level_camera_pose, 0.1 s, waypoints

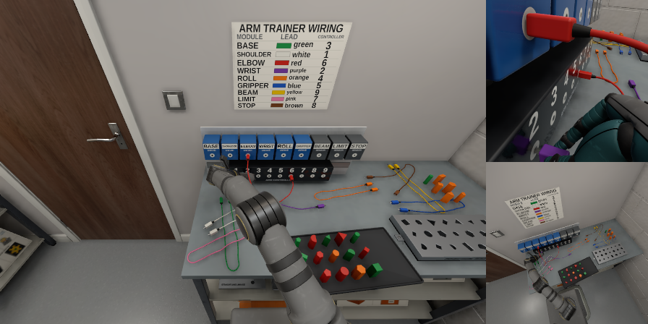R 21 602 616, 4 77 63, 100 0 -6, 2, tips 15 27 105, 13 47 106, 6 38 53. Base. Camera 667, 0 63 77, 100 0 0
R505650404504577563600500494002t500500500i500500500m500500500 B500500500

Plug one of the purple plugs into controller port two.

R505651406503577564600500494000t502527488i505474487
